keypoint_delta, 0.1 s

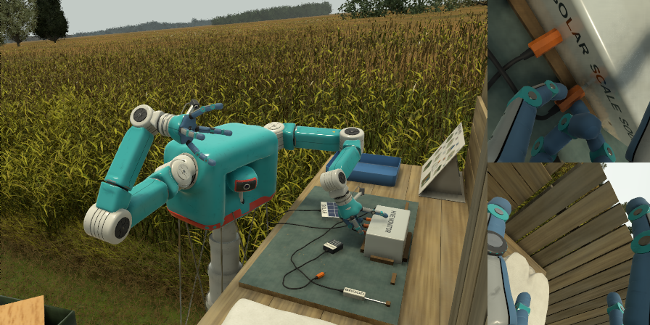R -74 286 1029, 90 7 -43, -42 -18 -89, 126, tips 0 -73 123, 72 0 123, 0 72 123, -72 0 123. L 409 718 1323, 50 86 -7, 85 -51 -14, 67, tips 0 98 106, 11 0 124, 0 17 79, -11 0 123. Base. Camera 783, 0 33 94, 100 0 0

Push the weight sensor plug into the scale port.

R501500500 L503501499504496500497501500t500500500i484499492m500500500r515500491 B500500500
